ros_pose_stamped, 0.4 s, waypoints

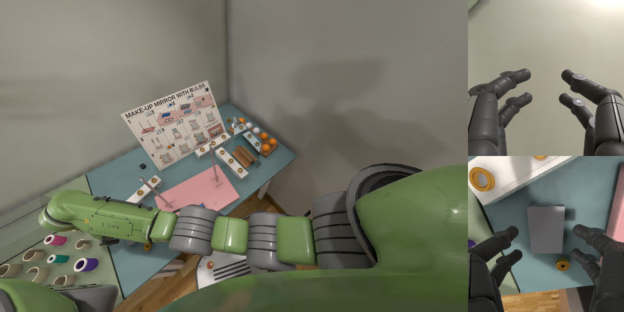R 312 333 839, 0 0 -100, 26 -97 0, 69, tips 19 -43 147, 18 43 147, -18 43 147, -18 -43 147. L 322 724 1407, 59 66 -47, -13 64 75, 39, tips 18 27 147, 18 -27 146, -18 -27 146, -18 27 147. Base. Camera 101 -15 1471, 55 -16 -82, -27 -96 0
right_pose: {position: {x: 0.3117, y: 0.3326, z: 0.8389}, orientation: {x: 0.992, y: 0.129, z: -0.001, w: 0.000}}
right_gripper: {position: 0.0694}
right_thumb: {thumb_x: 0.0185, thumb_y: -0.0427, thumb_z: 0.1468}
right_index: {index_x: 0.0184, index_y: 0.0426, index_z: 0.1466}
right_middle: {middle_x: -0.0184, middle_y: 0.0428, middle_z: 0.1467}
right_ring: {ring_x: -0.0184, ring_y: -0.0425, ring_z: 0.1466}
left_pose: {position: {x: 0.3224, y: 0.7244, z: 1.4074}, orientation: {x: 0.075, y: 0.853, z: 0.415, w: 0.308}}
left_gripper: {position: 0.0387}
left_thumb: {thumb_x: 0.0184, thumb_y: 0.0273, thumb_z: 0.1471}
left_index: {index_x: 0.0184, index_y: -0.0275, index_z: 0.1464}
left_middle: {middle_x: -0.0184, middle_y: -0.0269, middle_z: 0.1464}
left_ring: {ring_x: -0.0184, ring_y: 0.0270, ring_z: 0.1467}
base: {forward: 0.0000, left: 0.0000, turn_left: 0.000}

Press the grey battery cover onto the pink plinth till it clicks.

right_pose: {position: {x: 0.3134, y: 0.3306, z: 0.8058}, orientation: {x: 0.992, y: 0.125, z: -0.002, w: 0.001}}
right_gripper: {position: 0.0698}
right_thumb: {thumb_x: 0.0185, thumb_y: -0.0429, thumb_z: 0.1468}
right_index: {index_x: 0.0184, index_y: 0.0429, index_z: 0.1466}
right_middle: {middle_x: -0.0184, middle_y: 0.0432, middle_z: 0.1467}
right_ring: {ring_x: -0.0184, ring_y: -0.0429, ring_z: 0.1466}
left_pose: {position: {x: 0.3224, y: 0.7245, z: 1.4073}, orientation: {x: 0.075, y: 0.853, z: 0.415, w: 0.308}}
left_thumb: {thumb_x: 0.0184, thumb_y: 0.0271, thumb_z: 0.1471}
left_index: {index_x: 0.0184, index_y: -0.0272, index_z: 0.1463}
left_middle: {middle_x: -0.0184, middle_y: -0.0272, middle_z: 0.1463}
left_ring: {ring_x: -0.0184, ring_y: 0.0269, ring_z: 0.1467}
base: {forward: 0.0001, left: 0.0000, turn_left: 0.000}
